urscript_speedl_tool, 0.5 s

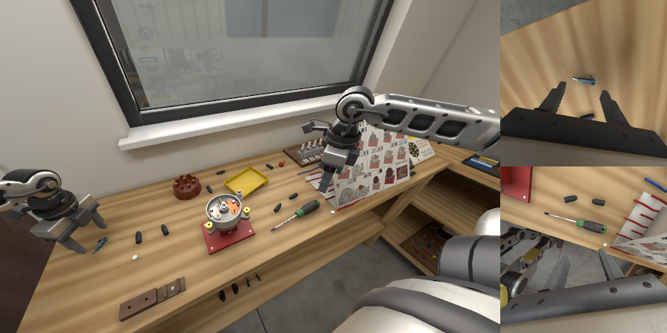R 210 317 342, 0 100 0, 53 0 85, 55. L -451 451 253, 1 100 0, 8 0 100, 64. Base. Head -27 38. Camera 506, 0 61 79, 100 0 0

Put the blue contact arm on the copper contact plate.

speedl(in_tool([0.000, 0.000, 0.000, 0.00, 0.00, 0.00]), a=5) # right
rq_move(129) # right
speedl(in_tool([0.000, -0.001, 0.043, -0.01, 0.02, 0.04]), a=5) # left
rq_move(107) # left
set_base([0.000, 0.000, 0.000])
set_head([0.00, 0.00])
